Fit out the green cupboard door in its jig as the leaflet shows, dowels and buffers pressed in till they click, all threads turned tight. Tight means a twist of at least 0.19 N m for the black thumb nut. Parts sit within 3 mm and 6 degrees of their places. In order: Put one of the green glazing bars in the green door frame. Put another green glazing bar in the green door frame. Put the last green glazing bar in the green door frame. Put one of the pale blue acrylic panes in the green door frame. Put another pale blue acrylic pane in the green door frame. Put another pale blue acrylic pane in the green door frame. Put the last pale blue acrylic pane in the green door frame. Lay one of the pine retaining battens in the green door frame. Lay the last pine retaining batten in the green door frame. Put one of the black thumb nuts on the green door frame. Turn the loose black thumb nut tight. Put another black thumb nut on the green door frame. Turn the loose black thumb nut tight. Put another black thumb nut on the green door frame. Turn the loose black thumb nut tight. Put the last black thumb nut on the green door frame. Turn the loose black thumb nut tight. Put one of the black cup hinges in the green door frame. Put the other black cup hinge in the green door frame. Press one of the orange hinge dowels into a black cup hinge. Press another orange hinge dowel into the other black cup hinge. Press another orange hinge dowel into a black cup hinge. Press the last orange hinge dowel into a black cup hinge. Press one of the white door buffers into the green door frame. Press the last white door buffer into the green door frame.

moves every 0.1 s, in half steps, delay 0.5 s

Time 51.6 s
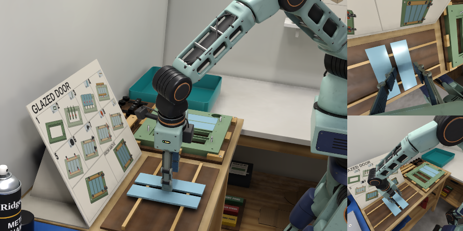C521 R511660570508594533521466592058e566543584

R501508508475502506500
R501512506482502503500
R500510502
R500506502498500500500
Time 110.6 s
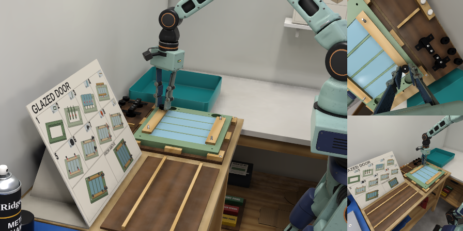C521 R505657695500600499428500569024e574537674

R500498500500616500500
R500498500500618500500
R500498500500616500500
R500498500500618500500
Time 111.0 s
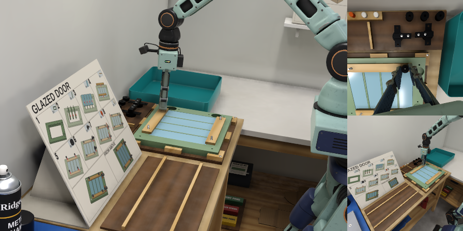C521 R505658695500600499509501600024e570535666

R500498500500616500500e486502472
R500498500500618500500
R500498500502616500500
R500498500502618500500
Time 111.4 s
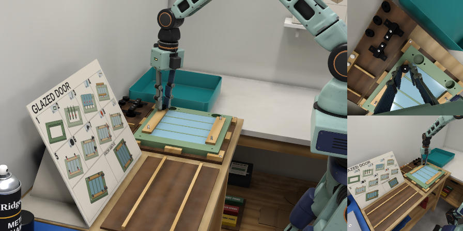C521 R505658695500600499583500555024e566535659

R500498500500616500500
R498498500500616500500
R498498500500618500500
R498498500500600500510
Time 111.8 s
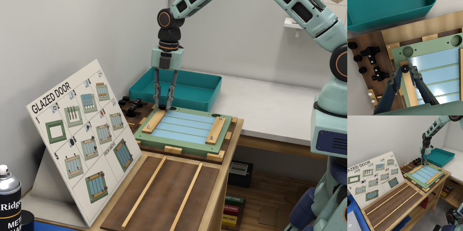C521 R505658695500600499595500470024e562536653

R498498500500520500500
R498498500500434500500
R498498500500396500500
R500498500500388500500
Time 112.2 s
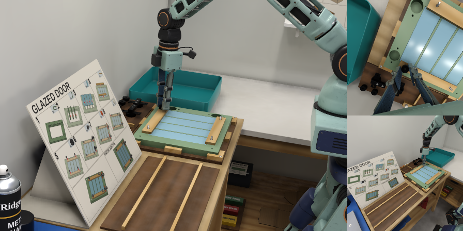C521 R505658695500600499536499407024e558538645

R502500500500386500500
R502500500500388500500
R500502500500388500500
R500502500500390500500
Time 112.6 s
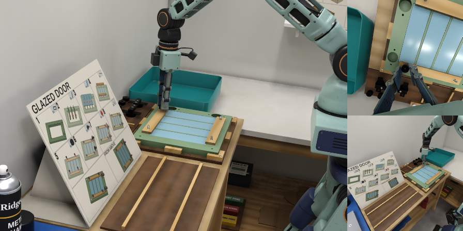C521 R505658695500600499539499408029e557539644

R500500500500390500500
R500500500500390500500
R500500500500388500500
R500500500500388500500
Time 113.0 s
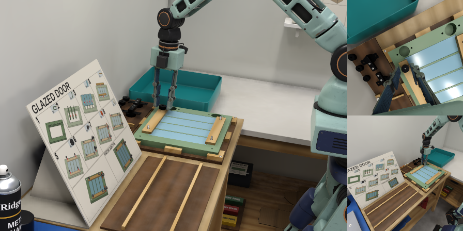C521 R505658695500600500595500470034e561536650

R502500500500390500500
R502500500500390498500
R500500500500390498500
R500502500500390500500
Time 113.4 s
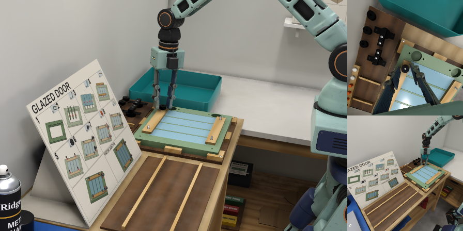C521 R505658695500600500586500551034e565535657

R500502500500388500500
R500500500500388500500e522508537
R500500500500388500500
R500500502500390500500
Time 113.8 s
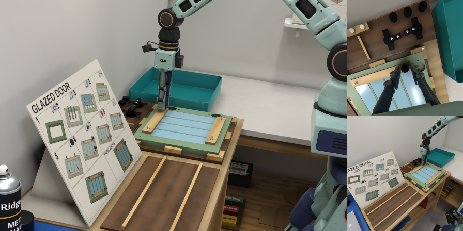C521 R505657695501600500519500598034e568535664

R500500500500390500500
R500502500500390500500
R502502500500390500500
R500500498500390500500
